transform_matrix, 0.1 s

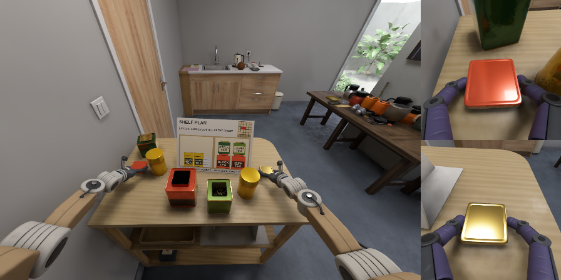R 611 -326 873, 82 1 -58, 1 -100 0, 65, tips 0 -50 146, 0 32 147. L 637 417 876, 82 0 -58, 0 -100 -1, 75, tips 0 48 146, 0 -44 146. Base. Head 0 38. Camera 104 1 1495, 79 0 -62, 0 -100 0
right matrix: 0.576 0.010 0.817 0.611 0.002 -1.000 0.010 -0.326 0.817 -0.004 -0.576 0.873; gripper: 0.065; thumb: 0.000 -0.050 0.146; index: 0.000 0.032 0.147
left matrix: 0.576 -0.004 0.818 0.637 -0.007 -1.000 0.000 0.417 0.818 -0.006 -0.576 0.876; gripper: 0.075; thumb: 0.000 0.048 0.146; index: 0.000 -0.044 0.146
base: 0.000 0.000 0.000
head: 0.001 0.662

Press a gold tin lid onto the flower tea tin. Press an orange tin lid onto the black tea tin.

right matrix: 0.576 0.010 0.817 0.611 0.002 -1.000 0.011 -0.326 0.817 -0.004 -0.576 0.905; gripper: 0.050; thumb: 0.000 -0.017 0.141; index: 0.000 -0.009 0.130
left matrix: 0.576 -0.005 0.817 0.636 -0.007 -1.000 -0.001 0.417 0.817 -0.005 -0.576 0.907; gripper: 0.061; thumb: 0.000 0.016 0.141; index: 0.000 -0.001 0.134
